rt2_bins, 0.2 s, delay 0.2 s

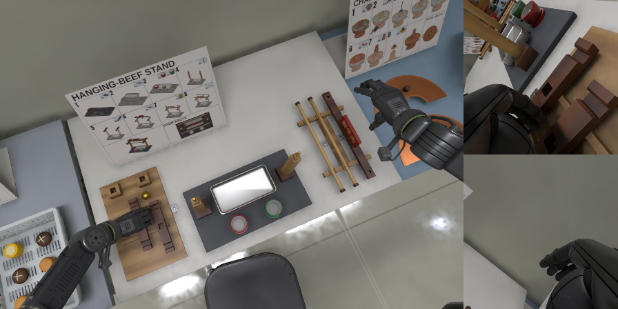R 521 -340 372, 34 3 -94, 94 8 34, 81, tips 9 -12 102, 18 86 105, 3 84 105, -10 84 102, -23 83 89. L 433 309 49, 19 8 -98, -14 99 5, 40, tips 13 -14 104, 18 -66 105, 3 -67 105, -10 -67 102, -23 -69 92. Base. Camera 295 44 1047, 27 -7 -96, -25 -97 0

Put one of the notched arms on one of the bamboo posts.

0 128 128 128 128 128 128 1 128 128 128 128 128 128 128 128 128 128 128 128 128 128 128 128 128 128 128 128 128 121 128 128 128 128 128 128 128 128 128 128 128 128 128 128 128 128 128 128
